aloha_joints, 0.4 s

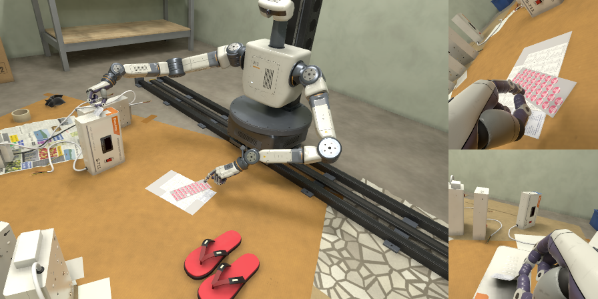R joints 59 51 -40 48 101 -43 -15, 747 -484 316, 37 45 -81, 93 -16 34, 0, tips 17 41 106, 19 51 109, 7 45 63, -10 43 56, -22 42 51. L joints 35 42 -74 103 18 -33 38, 490 75 49, 15 -13 -98, -75 63 -20, 0, tips 33 -78 95, 29 -110 122, 5 -40 64, -10 -38 59, -22 -38 55. Torso joints 17. Base. Camera 1329 776 962, -65 -53 -55, -67 74 7
[0.614, 0.739, -1.299, 1.802, 0.313, -0.578, 0.667, 0.00, 0.033, -0.078, 0.095, 0.029, -0.110, 0.122, 0.005, -0.040, 0.064, -0.010, -0.038, 0.059, -0.022, -0.038, 0.055, 1.029, 0.889, -0.691, 0.839, 1.756, -0.744, -0.269, 0.00, 0.017, 0.041, 0.106, 0.019, 0.051, 0.109, 0.007, 0.045, 0.063, -0.010, 0.043, 0.056, -0.022, 0.042, 0.051, 0.017, 0.000, 0.000, 0.000]

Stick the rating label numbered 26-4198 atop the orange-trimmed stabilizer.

[0.615, 0.739, -1.300, 1.802, 0.313, -0.578, 0.667, 0.00, 0.033, -0.078, 0.094, 0.029, -0.109, 0.121, 0.005, -0.039, 0.065, -0.010, -0.038, 0.059, -0.022, -0.038, 0.055, 1.050, 0.896, -0.727, 0.835, 1.722, -0.798, -0.201, 0.00, 0.021, 0.063, 0.089, 0.025, 0.029, 0.088, 0.007, 0.044, 0.062, -0.010, 0.043, 0.056, -0.021, 0.041, 0.052, 0.017, 0.000, 0.000, 0.000]
